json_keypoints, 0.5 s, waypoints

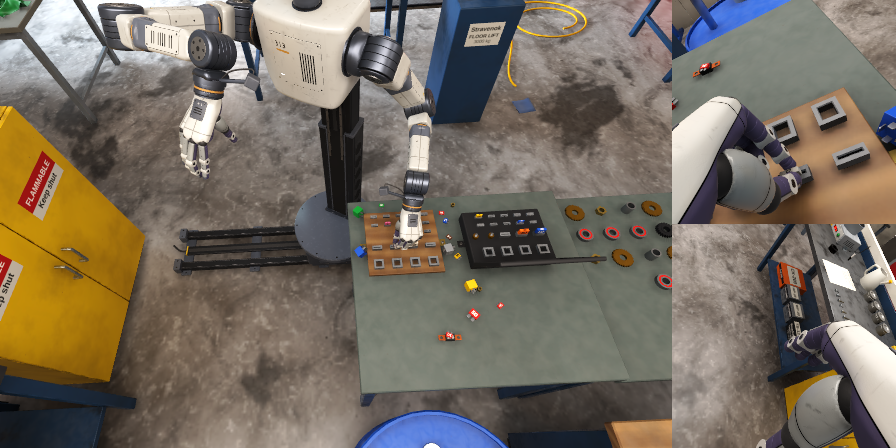R 521 19 1379, 0 0 -100, 100 0 0, 96, tips 15 -12 123, 21 106 124, 4 106 125, -13 107 122, -28 104 102. L 316 423 923, 17 -20 -96, -83 -55 -4, 0, tips 15 -38 124, 16 -53 125, 7 -44 71, -10 -40 63, -21 -39 57. Base. Camera 884 540 2019, -43 -26 -86, -46 89 -4
{"right": {"points": [520.8, 18.7, 1499.5, 462.8, 18.8, 1379.5, 578.8, 18.7, 1379.5], "thumb": [15.0, -12.0, 123.1], "index": [21.1, 105.6, 124.2], "middle": [4.0, 106.3, 125.3], "ring": [-12.5, 106.7, 121.6], "little": [-28.1, 104.4, 102.2]}, "left": {"points": [294.9, 447.4, 1038.4, 307.4, 417.8, 922.3, 324.1, 428.8, 923.1], "thumb": [15.0, -38.2, 123.9], "index": [16.4, -53.5, 125.1], "middle": [6.6, -43.8, 71.1], "ring": [-9.6, -40.0, 63.3], "little": [-21.1, -39.2, 57.0]}, "base": [0.0, 0.0, 0.000]}

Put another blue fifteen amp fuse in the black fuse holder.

{"right": {"points": [520.6, 18.7, 1499.7, 462.6, 18.8, 1379.7, 578.6, 18.7, 1379.7]}, "left": {"points": [294.6, 447.5, 1059.6, 307.3, 417.9, 943.6, 323.9, 428.9, 944.3], "thumb": [16.1, -50.3, 119.8], "index": [18.4, -41.1, 120.3], "middle": [6.6, -43.9, 66.4], "ring": [-9.5, -40.0, 58.8], "little": [-20.7, -39.6, 53.9]}, "base": [0.1, -0.2, 0.000]}
